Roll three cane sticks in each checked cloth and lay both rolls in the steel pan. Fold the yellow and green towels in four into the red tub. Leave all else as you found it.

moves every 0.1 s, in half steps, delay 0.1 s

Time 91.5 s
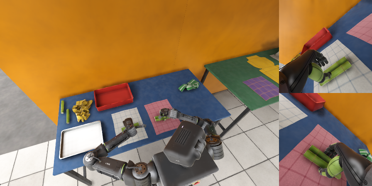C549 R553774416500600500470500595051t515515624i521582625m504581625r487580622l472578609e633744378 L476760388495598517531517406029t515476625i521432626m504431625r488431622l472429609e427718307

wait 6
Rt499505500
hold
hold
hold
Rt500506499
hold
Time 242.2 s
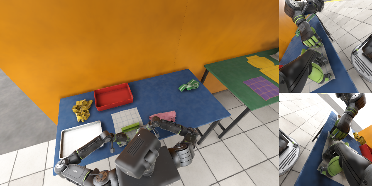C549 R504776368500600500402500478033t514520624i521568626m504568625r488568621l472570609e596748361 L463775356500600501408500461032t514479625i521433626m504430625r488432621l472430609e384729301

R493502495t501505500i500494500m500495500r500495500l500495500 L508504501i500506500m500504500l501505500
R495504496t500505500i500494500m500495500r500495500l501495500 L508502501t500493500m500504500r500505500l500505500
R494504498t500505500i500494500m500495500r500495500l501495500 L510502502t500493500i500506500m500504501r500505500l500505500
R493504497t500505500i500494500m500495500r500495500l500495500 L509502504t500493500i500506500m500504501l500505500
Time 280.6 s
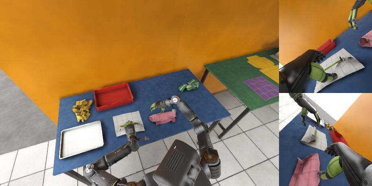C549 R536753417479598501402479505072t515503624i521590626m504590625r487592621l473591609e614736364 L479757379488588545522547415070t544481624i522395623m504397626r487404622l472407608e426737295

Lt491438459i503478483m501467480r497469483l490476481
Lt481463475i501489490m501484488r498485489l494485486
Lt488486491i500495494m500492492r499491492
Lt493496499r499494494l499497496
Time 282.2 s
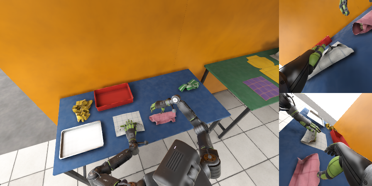C549 R536753417479598501402479505072t515503624i521590626m504590625r487592621l473591609e614736364 L478780382488586549522551417029t555396574i526357597m504347602r482355597l461379588e429746290

hold
hold
hold
L499500497
L499504497
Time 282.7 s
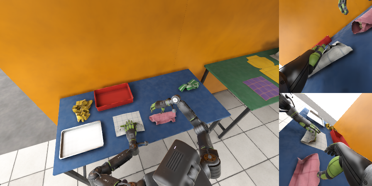C549 R537753417479598501402479505072t515503624i521590626m504590625r487592621l473591609e614736364 L478781382487586550521551417029t555396574i526357597m504347602r482355597l461379588e430747289

L500508500
L500510500
L501510498
L501510498
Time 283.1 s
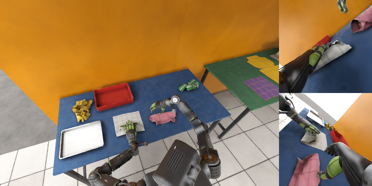C549 R537753417479598501402479505072t515503624i521590626m504590625r487592621l473591609e614736364 L478783382487586550521551417029t555396574i526357597m504347602r482355597l461379588e430748289

L501510498e501498503
L501510498
L500508500
hold
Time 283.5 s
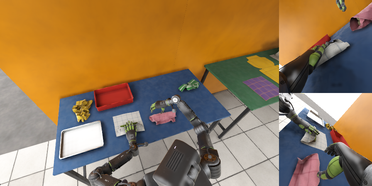C549 R536753417479598501402479505072t515503624i521590626m504590625r487592621l473591609e614735364 L478785382487586550521552417029t555396574i526357597m504347602r482355597l461379588e430748289

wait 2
L501498498
L501500498
L501502498
L501504498
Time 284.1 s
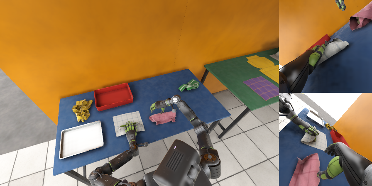C549 R536753417479598501402479505072t515503624i521590626m504590625r487592621l473591609e614736364 L478786382487586550521551417029t555396574i526357597m504347602r482355597l461379588e431748289

L501504498
Ll499498497
L498504499l499498496
Ll499497496
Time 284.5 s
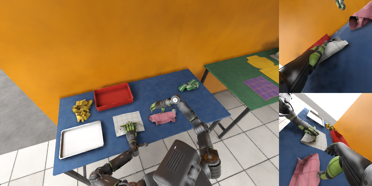C549 R537753417479598501402479505072t515503624i521590626m504590625r487592621l473591609e614736364 L478787382487586550521552417029t555396574i526357597m504347602r482355597l461379588e431749289

L499502497l500500498
Lt501501501l500499497
Ll500499497
L499502502l499499496
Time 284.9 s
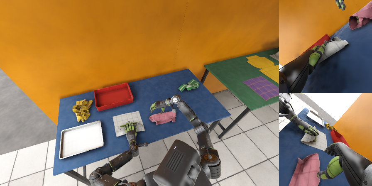C549 R537753417479598501402479505072t515503624i521590626m504590625r487592621l473591609e614736364 L478787382487586550521552417029t556396574i526357597m504347602r482355597l461379587e431749289

L497502507t500501502l499498495
L498502512l499498495
L497502514l500499499
L495502513l500501502
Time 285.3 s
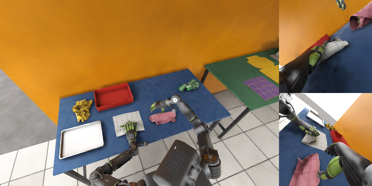C549 R537753417479598501402479505072t515503624i521590626m504590625r487592621l473591609e614736364 L478787384488585550521552417030t556396574i526357597m504347602r482355597l460376582e431749290

L493502512
L493504512
L495502513t499500501l500500501
L495502513
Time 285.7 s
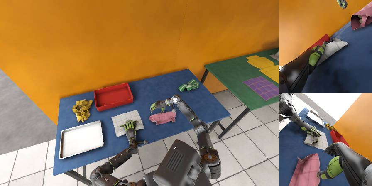C549 R537753417479598501402479505072t515503624i521590626m504590625r487592621l473591609e614736364 L477787387488585551521552417030t556396574i526357597m504347602r482355597l460378585e432748291

L495502513
L493502512t500500501
L495502513
L495502513t501501501
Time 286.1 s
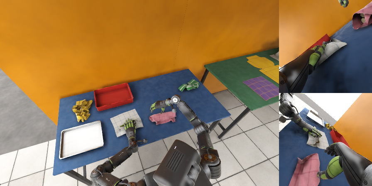C549 R537753417479598501402479505072t515503624i521590626m504590625r487592621l473591609e614736364 L477787390488586550521552417030t557396574i526357597m504347602r482355597l460377585e432748292

L495502513t499500501
L495502513
L495502513
L494502510t500501501
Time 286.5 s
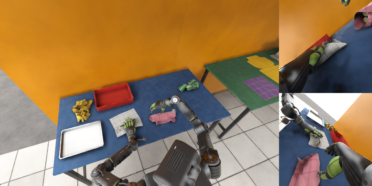C549 R537753417479598501402479505072t515503624i521590626m504590625r487592621l473591609e614736364 L476787393488586550521552417030t556396574i526357597m504347602r482355597l460377585e433748294

hold
Lt499501501
hold
Lt499500501
hold
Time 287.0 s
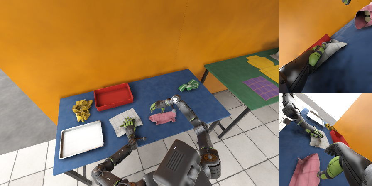C549 R537753417479598501402479505072t515503624i521590626m504590625r487592621l473591609e614736364 L475787394488586550522552417030t555396574i526357597m504347602r482355597l460377585e433748294

R494498498 L498490499
R486496497499498502500 L499472497497500501500
R476494495501496503500 L497446497497500501500
R469492492501494503500 L493428495496500500500
